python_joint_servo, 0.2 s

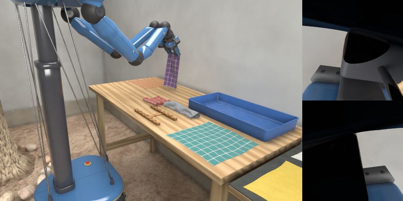R joints -15 42 87 -7 -94 -78, 732 -73 282, 58 3 -81, 81 -1 58, 3. L joints -19 44 85 -10 -94 -74, 729 25 287, 59 -3 -81, -81 -1 -59, 4. Torso joints 670. Base. Camera -301 -1316 478, 52 79 -32, 84 -54 1
right.servo_j([-0.254, 0.736, 1.526, -0.115, -1.648, -1.359])
right.gripper.move(0.003)
left.servo_j([-0.340, 0.765, 1.481, -0.167, -1.633, -1.296])
left.gripper.move(0.004)
torso.move(0.670)
base.move(0.000, 0.000, 0.000)

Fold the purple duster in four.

right.servo_j([-0.242, 0.760, 1.485, -0.101, -1.635, -1.362])
right.gripper.move(0.006)
left.servo_j([-0.341, 0.794, 1.427, -0.172, -1.615, -1.296])
left.gripper.move(0.006)
